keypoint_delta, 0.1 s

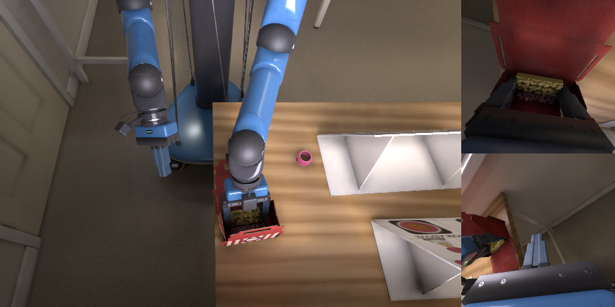R -128 677 276, 16 68 -72, -88 42 21, 0. L 79 725 175, 8 91 -41, 98 0 18, 84. Base. Camera 746, 5 90 44, 100 -6 0

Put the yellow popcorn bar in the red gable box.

R500500500 L500502500511500501491500497 B500500500
